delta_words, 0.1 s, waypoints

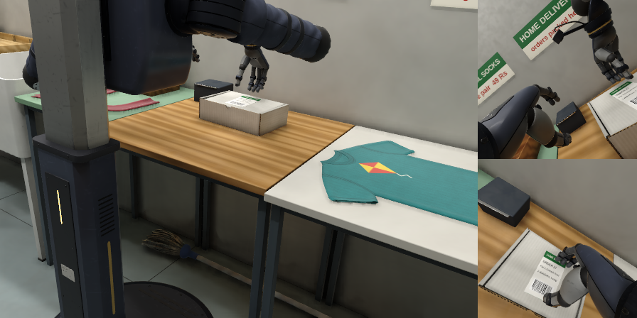R 40 315 1407, -27 94 -21, 56 33 76, 71, tips 15 4 124, 21 89 126, 4 90 125, -13 90 122, -27 88 110. L -158 273 1442, 39 77 51, -46 64 -61, 70, tips 15 -5 125, 24 -89 125, 7 -89 125, -10 -40 66, -22 -39 60. Base. Camera 445, 2 39 92, 100 -6 0

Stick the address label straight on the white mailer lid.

R left 6 down 20 away 11 tipleft 1 open 1t500500500i500500500m500500500r500500500l499504499 L right 1 near 1 tipaway 0t500500500i500500500m500500500r500500499l500500500 B500500500
